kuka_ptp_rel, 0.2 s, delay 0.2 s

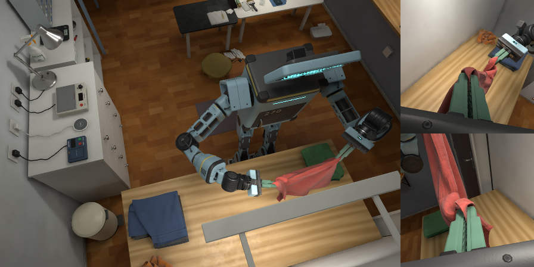R joints 58 61 -39 105 131 -53 -53, 465 -199 1202, 23 94 -25, 97 -24 0, 2. L joints 83 11 -19 105 70 -101 7, 460 42 1379, 42 -75 -52, -88 -48 -1, 3. Torso joints 516. Base. Camera 705 -596 2414, -42 10 -90, 24 97 -1

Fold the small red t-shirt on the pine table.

R: PTP_REL {A1 -1.76, A2 -2.44, A3 0.07, A4 -1.82, A5 1.20, A6 -1.36, A7 -4.06}
R: GRIP(0.0)
L: PTP_REL {A1 4.06, A2 -0.21, A3 -2.71, A4 -4.70, A5 3.01, A6 0.28, A7 -0.75}
L: GRIP(0.0)
